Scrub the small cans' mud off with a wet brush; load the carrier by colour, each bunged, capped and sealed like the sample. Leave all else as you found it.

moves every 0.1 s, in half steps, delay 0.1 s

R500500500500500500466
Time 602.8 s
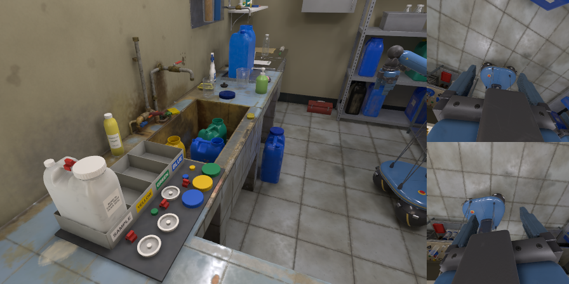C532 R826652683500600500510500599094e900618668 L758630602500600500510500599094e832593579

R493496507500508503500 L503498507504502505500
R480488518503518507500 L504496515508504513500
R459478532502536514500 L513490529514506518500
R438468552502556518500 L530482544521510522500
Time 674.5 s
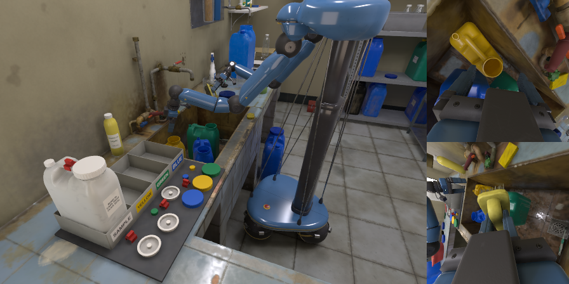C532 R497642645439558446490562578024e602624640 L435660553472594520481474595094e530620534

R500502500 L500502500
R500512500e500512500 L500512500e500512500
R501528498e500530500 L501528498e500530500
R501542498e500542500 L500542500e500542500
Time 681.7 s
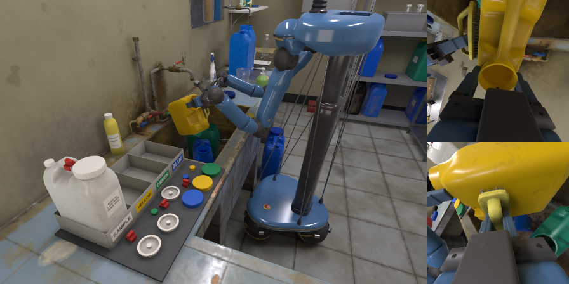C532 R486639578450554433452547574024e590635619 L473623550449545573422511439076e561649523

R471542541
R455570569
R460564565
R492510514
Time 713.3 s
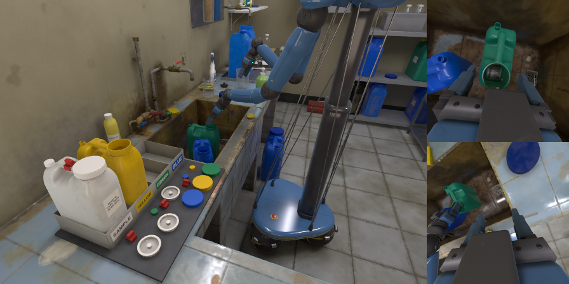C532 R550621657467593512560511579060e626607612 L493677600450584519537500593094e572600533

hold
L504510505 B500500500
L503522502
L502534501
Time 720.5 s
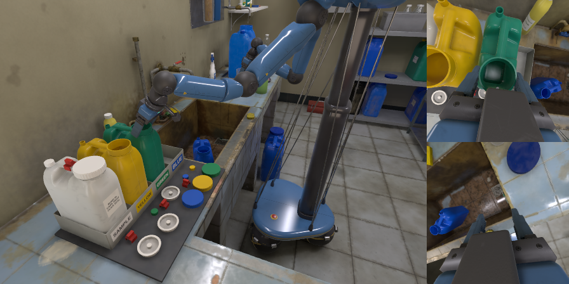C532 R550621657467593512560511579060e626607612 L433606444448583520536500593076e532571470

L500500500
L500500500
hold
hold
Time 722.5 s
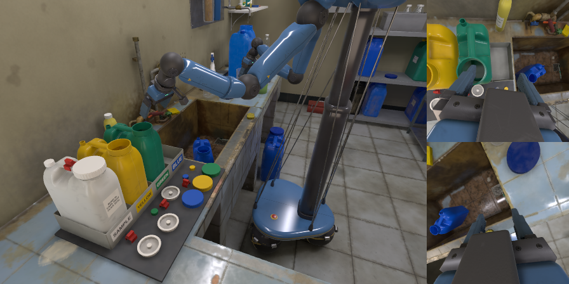C532 R550621657467593512560511579060e626607612 L444593460456582537560496580094e534575472

L549578592509532494500
L547584585510524493500
L546588583509520491500
L546588577505518494500
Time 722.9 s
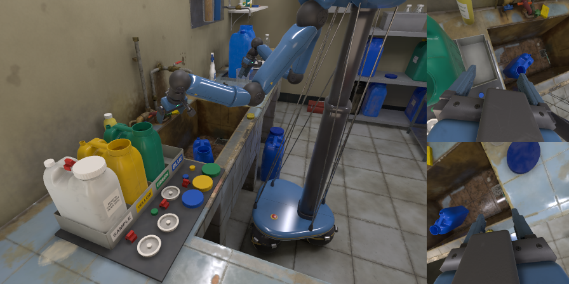C532 R550621657467593512560511579060e626607612 L455611480470581551576488564094e542585480

L542590575502520497500
L542590572501520498500
L543592573500520500500
L543592570499522502500
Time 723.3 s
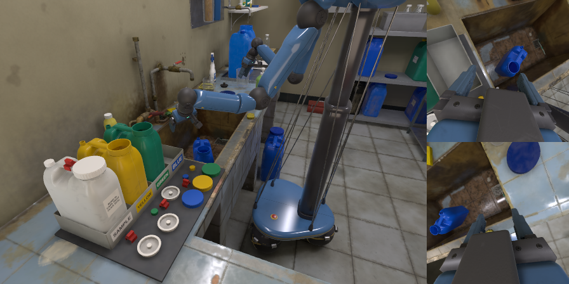C532 R550621657467593512560511579060e626607612 L465631496480580556584485552094e550594489

L543592570496522502500
L543592570496522505500
L544592569495524506500
L543592568494524508500
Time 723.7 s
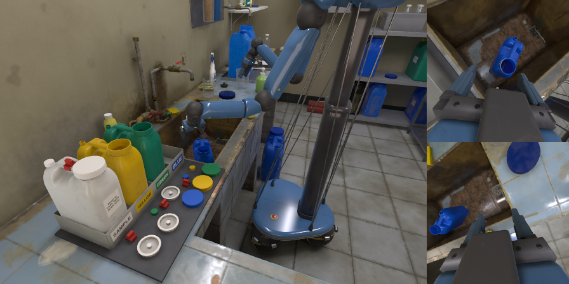C532 R550621657467593512560511579060e626607612 L474652512487581557592489537094e558599496

L541590566493524510500
L540588564493524510500
L534572552494520508500
L524548535495512506500
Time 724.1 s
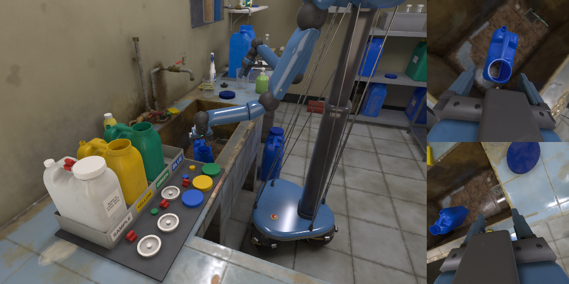C532 R550621657467593512560511579060e626607612 L483672527492584554598497519094e564602502

L515528521499506504500
hold
hold
L498498499500500500500
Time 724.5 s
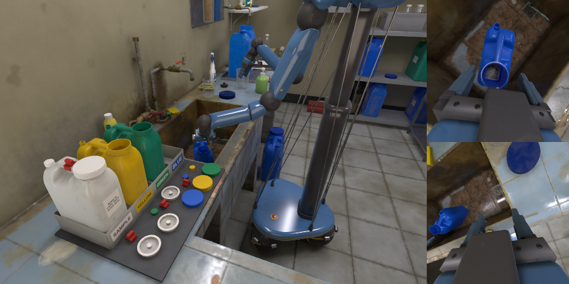C532 R550621657467593512560511579060e626607612 L486677530492584554599499515094e566603503

hold
L500504500
L500516500
L498530499499502502500
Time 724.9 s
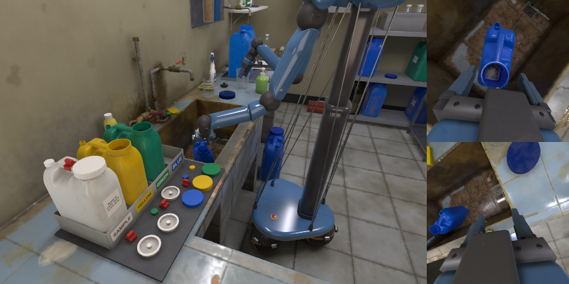C532 R550621657467593512560511579060e626607612 L486678530492584554599499515094e566603503

L496540499
L497544500
L498540499
L501532498
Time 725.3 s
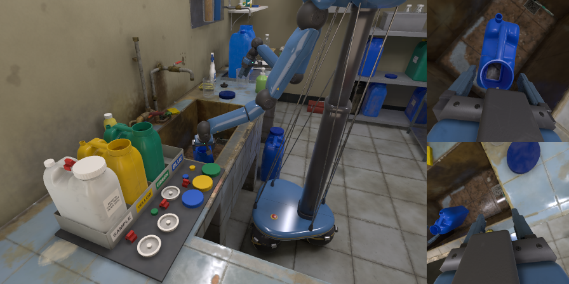C532 R550621657467593512560511579060e626607612 L485687530492584554599500514094e561601503

L498520499
L500512500498500499460
L500502500500500500460
L501500498500500500460
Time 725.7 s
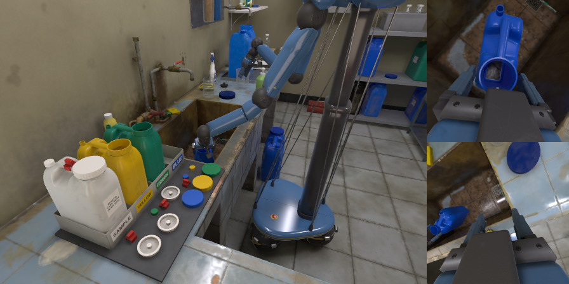C532 R550621657467593512560511579060e626607612 L485691530493584553599500514094e557599503

hold
L500500500500500500460
L502502501500500500460
L502502501500500500490
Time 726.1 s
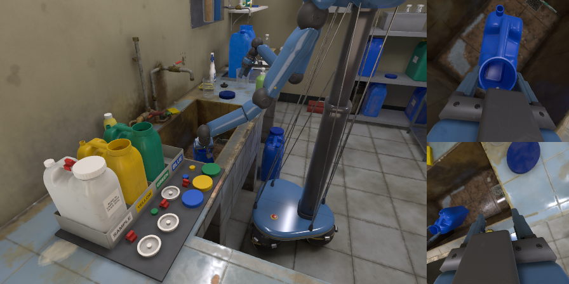C532 R550621657466593512560511579060e626607612 L485690530492584554599500514076e557599503

L500502503500500500490
L499496502500500500490
L499488502
L497466500501500498500
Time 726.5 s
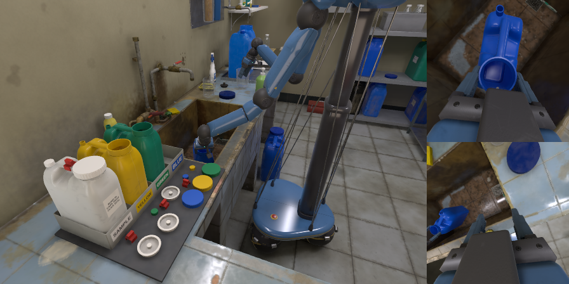C532 R550621657467593512560511579060e626607612 L485690530492584553599500514076e558599503

L497438498503496500500
L491416491504490498500
L483396483505482496500
L473386473506472495500
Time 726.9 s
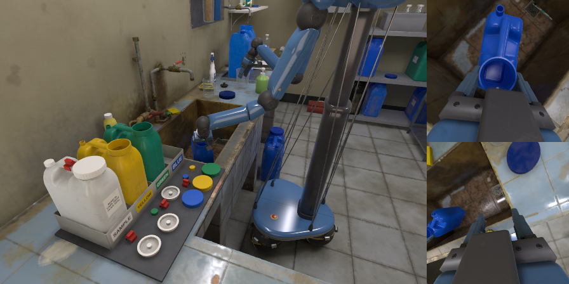C532 R550621657467593512560511579060e626607612 L483676529492584553598498519076e564602503

L466386465509466494500
L461388462510462493500
L458388460509460491500
L460390456509458491500
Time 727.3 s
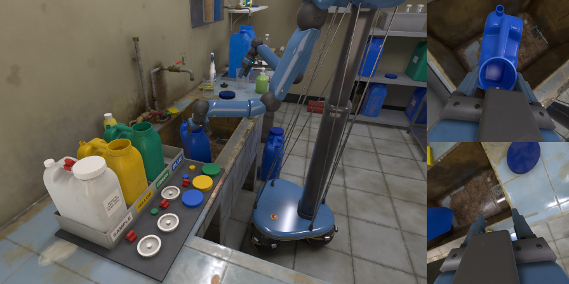C532 R550621657467593512560511579060e626607612 L476651521482583554589490544076e566603501

L459390454511456491500
L461392455511458491500
L461390452510458493500
L462392450512458494500
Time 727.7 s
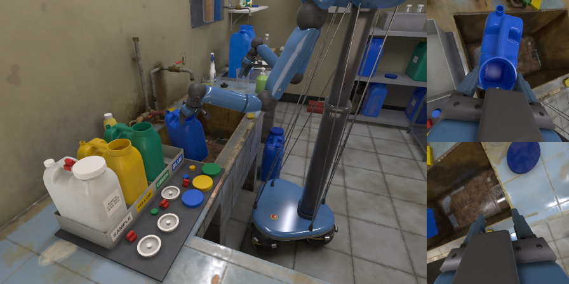C532 R550621657467593512560511579060e626607612 L467627511472581551569480570076e560600498

L462392450511460495500
L466396451508466496500
L466400451507468497500
L468408452504472501500
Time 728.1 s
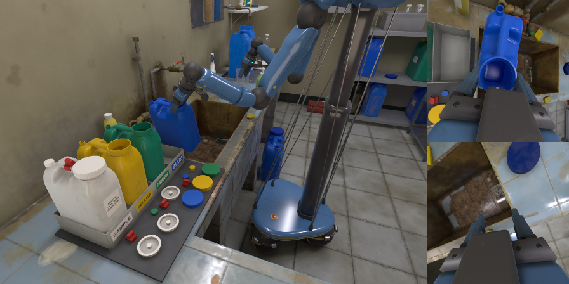C532 R550621657467593512560511579060e626607612 L459604500462580546545472585076e551595493

L471416452502478504500
L471428452496484505500
L468438445490488507500
L466456441479496509500
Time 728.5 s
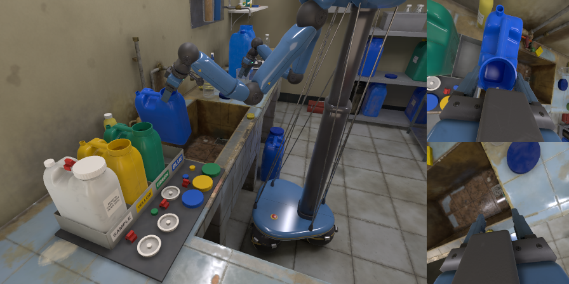C532 R550621657467593512560511579060e626607612 L452587488454580538531475592076e542588487

L466478438470504511500
L468494445471508509500
L478502459478508506500
L489504475485506504500
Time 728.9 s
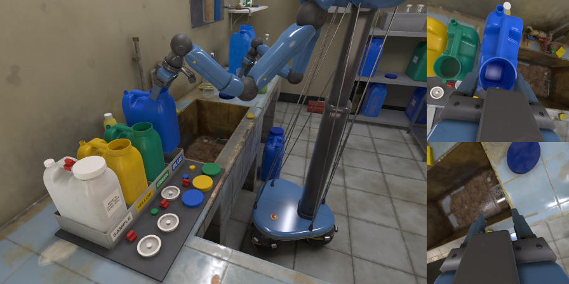C532 R550621657467593512560511579060e626607612 L445584476450584522534496594076e536581484

hold
hold
hold
L502498501
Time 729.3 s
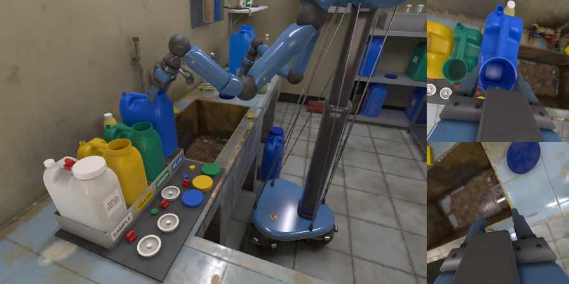C532 R550621657467593512560511579060e626607612 L444584474450585519536501593076e535581484

L502500501502500504500
L503502500
L505506496
L505510496503498502500
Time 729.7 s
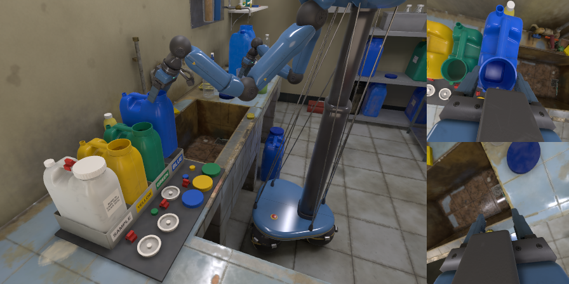C532 R550621657467593512560511579060e626607612 L444585474449584519536500593076e536581484

L506518499
L504526501
L502532501
L500538500
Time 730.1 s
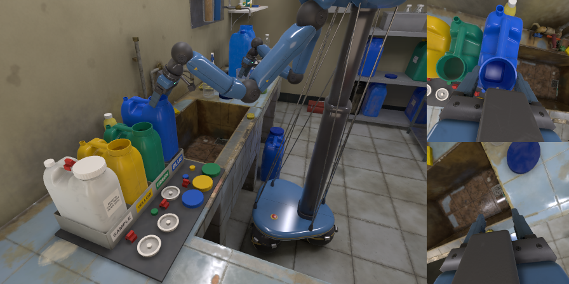C532 R550621657467593512560511579060e626607612 L445590473449584520535500594076e538584484

L499550502
L499552502
L500546500
L502538501500500503500
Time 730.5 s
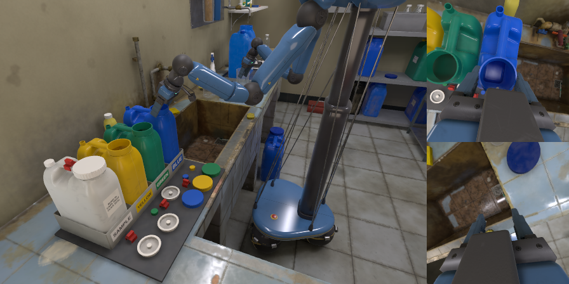C532 R550621657467593512560511579060e626607612 L444601473449584520535500594076e542587486

L502524501
L502514501
L501504498
hold
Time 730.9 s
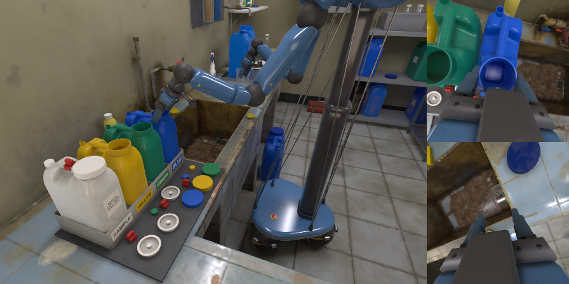C532 R550621657467593512560511579060e626607612 L444606473448583520536500593076e544589487

hold
hold
hold
hold
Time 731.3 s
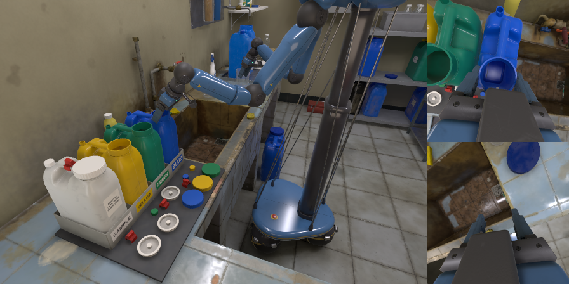C532 R550621657467593512560511579060e626607612 L445607473448583520536500593076e544589487

hold
hold
hold
hold
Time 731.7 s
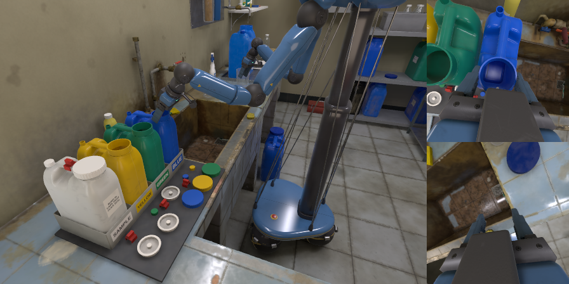C532 R550621657467593512560511579060e626607612 L445607473448583520536500593076e544589487

hold
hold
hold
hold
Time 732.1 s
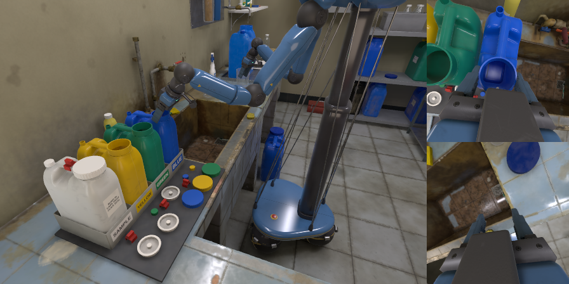C532 R550621657467593512560511579060e626607612 L445607473448583520536500593076e544589487

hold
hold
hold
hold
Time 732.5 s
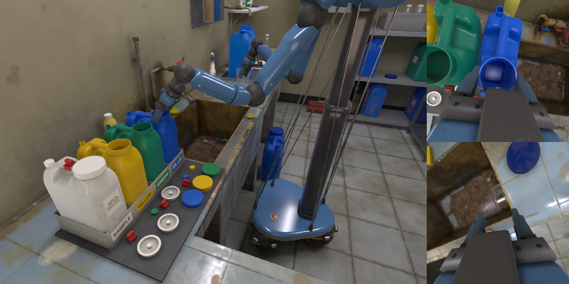C532 R550621657467593512560511579060e626607612 L445607473448583520536500593076e544589487

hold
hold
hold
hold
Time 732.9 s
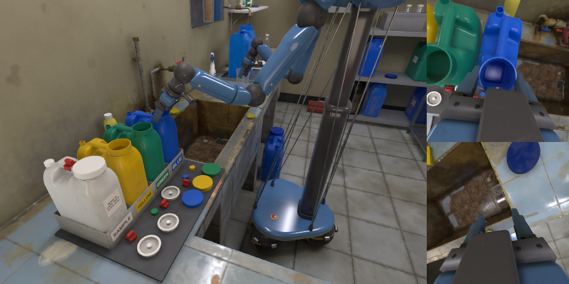C532 R550621657467593512560511579060e626607612 L445607473448583520536500593076e544589487

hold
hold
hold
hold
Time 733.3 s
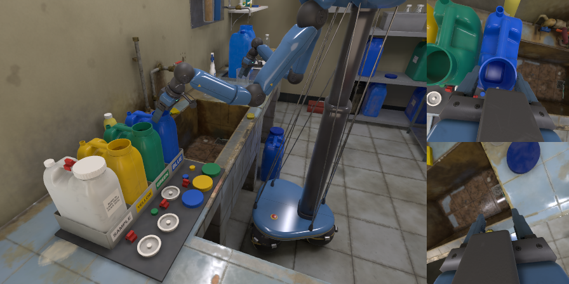C532 R550621657467593512560511579060e626607612 L445607473448583520536500593076e544589487

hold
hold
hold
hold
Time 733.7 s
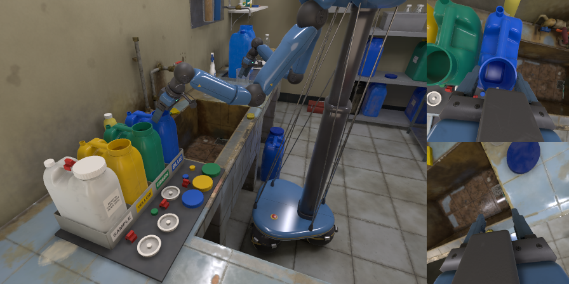C532 R550621657467593512560511579060e626607612 L445607473448583520536500593076e544589487

R491504486500498497465 L500500500500500500518
R477510466499494494500 L500502500
R462518440498488489500
R448524421496484485500 L498502499501500498500
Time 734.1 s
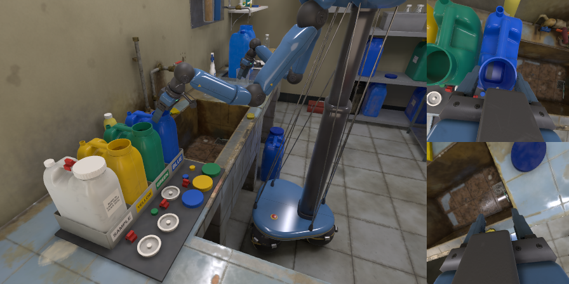C532 R546622652469595511558510581060e625607612 L445607473448583520536500593076e544589487

R439526407496484482500
R437528403497484483500
R437528403498484486500
R437528403499486487500 L502496501
